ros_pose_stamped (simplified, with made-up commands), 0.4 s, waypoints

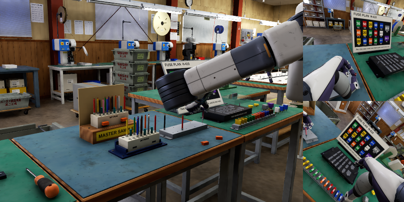R 356 -472 209, 0 0 -100, 100 0 0, 96, tips 15 -12 123, 21 106 124, 4 106 125, -13 107 122, -28 104 102. L 500 -145 83, -14 -67 -73, -97 22 -2, 0, tips 17 -36 106, 19 -52 107, 7 -44 68, -10 -41 60, -22 -40 54. Base. Camera -24 963 372, 58 -79 -20, -80 -59 2
right_pose: {position: {x: 0.3562, y: -0.4716, z: 0.2086}, orientation: {x: 0.707, y: 0.707, z: 0.000, w: 0.000}}
right_gripper: {position: 0.0960}
right_thumb: {thumb_x: 0.0149, thumb_y: -0.0120, thumb_z: 0.1231}
right_index: {index_x: 0.0211, index_y: 0.1056, index_z: 0.1242}
right_middle: {middle_x: 0.0039, middle_y: 0.1063, middle_z: 0.1253}
right_ring: {ring_x: -0.0126, ring_y: 0.1067, ring_z: 0.1216}
right_little: {little_x: -0.0281, little_y: 0.1044, little_z: 0.1022}
left_pose: {position: {x: 0.4997, y: -0.1455, z: 0.0829}, orientation: {x: 0.577, y: -0.729, z: 0.236, w: 0.282}}
left_gripper: {position: 0.0000}
left_thumb: {thumb_x: 0.0171, thumb_y: -0.0363, thumb_z: 0.1063}
left_index: {index_x: 0.0191, index_y: -0.0520, index_z: 0.1074}
left_middle: {middle_x: 0.0065, middle_y: -0.0441, middle_z: 0.0675}
left_ring: {ring_x: -0.0097, ring_y: -0.0413, ring_z: 0.0603}
left_little: {little_x: -0.0217, little_y: -0.0405, little_z: 0.0545}
base: {forward: 0.0000, left: 0.0000, turn_left: 0.000}

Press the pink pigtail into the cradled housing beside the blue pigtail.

right_pose: {position: {x: 0.3564, y: -0.4714, z: 0.2085}, orientation: {x: 0.708, y: 0.707, z: 0.000, w: 0.000}}
left_pose: {position: {x: 0.4989, y: -0.1450, z: 0.0781}, orientation: {x: 0.577, y: -0.724, z: 0.236, w: 0.295}}
left_gripper: {position: 0.0005}
left_thumb: {thumb_x: 0.0174, thumb_y: -0.0389, thumb_z: 0.1050}
left_index: {index_x: 0.0193, index_y: -0.0501, index_z: 0.1064}
left_middle: {middle_x: 0.0065, middle_y: -0.0442, middle_z: 0.0678}
left_ring: {ring_x: -0.0098, ring_y: -0.0411, ring_z: 0.0596}
left_little: {little_x: -0.0212, little_y: -0.0403, little_z: 0.0538}
base: {forward: 0.0000, left: -0.0001, turn_left: 0.000}
